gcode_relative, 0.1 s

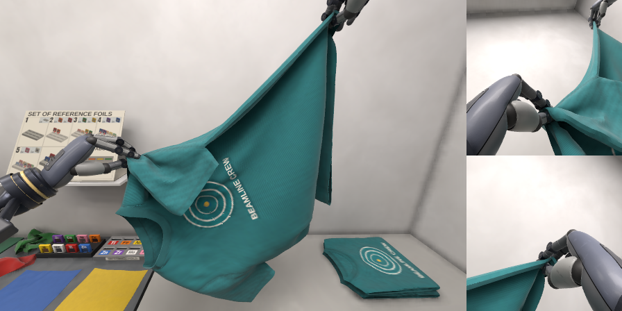R 567 -205 1697, 83 16 -53, 52 10 85, 0, tips 12 53 118, 23 55 125, 3 60 126, -12 51 122, -28 53 110. L 513 229 1423, 72 -63 -30, -22 20 -96, 0, tips 16 -40 125, 22 -52 126, 9 -52 126, -13 -47 122, -27 -49 109. Base. Head 0 16. Camera 143 0 1535, 96 0 -28, 0 -100 0

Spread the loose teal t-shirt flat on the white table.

T1 G91 G1 X0.3 Y-8.5 Z-10.3 A-0.2 B1.0 C0.0 S0.0
T2 G91 G1 X5.0 Y3.7 Z13.2 A1.3 B1.3 C-0.8 S0.0
